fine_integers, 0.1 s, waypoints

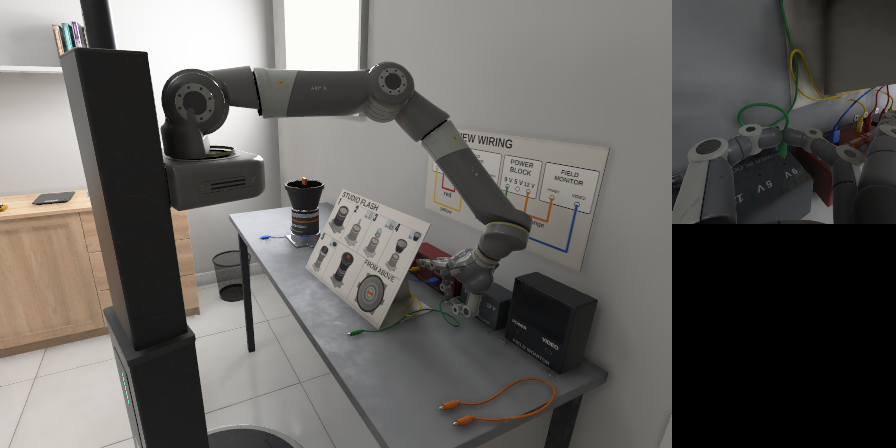R 566 -295 57, 8 48 -88, 29 83 48, 0, tips 0 -15 158, 30 124 158, 0 8 160, -30 124 158. Base. Camera -235 -783 579, 61 72 -33, 77 -64 1
56587,-29512,5707,-4727,-30047,-7852,0,0,-1487,15764,3034,12387,15778,0,798,16012,-3034,12367,15800,0,0,0

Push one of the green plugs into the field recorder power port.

57914,-27161,5040,-4742,-30135,-7695,0,0,-1169,15599,3034,12657,15574,0,227,15707,-3034,12388,15799,8,0,-1
